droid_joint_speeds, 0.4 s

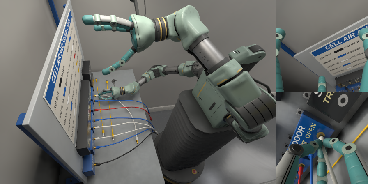R joints 42 45 -57 90 -15 -43 -82, 711 -312 922, 99 0 -12, -12 0 -99, 3, tips 0 -7 147, 9 6 147, -9 6 148. L joints 139 11 -95 67 -139 82 -51, 655 40 1536, 98 0 -17, 0 -100 0, 142, tips 0 82 147, 71 -41 147, -71 -41 147. Torso joints 360. Base. Camera 639 403 1732, -19 -65 -74, -98 20 8

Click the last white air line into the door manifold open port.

[0.05, -0.03, -0.02, -0.08, 0.01, 0.04, -0.02, 1.00, 0.000, 0.008, -0.004, -0.012, -0.008, -0.008, 0.013, -0.007, -0.008, -0.01, 0.00, 0.00, -0.01, 0.00, -0.01, 0.00, 0.00, 0.000, 0.000, 0.000, 0.000, 0.000, 0.000, 0.000, 0.000, 0.000, 0.000, 0.000, 0.000, 0.000]
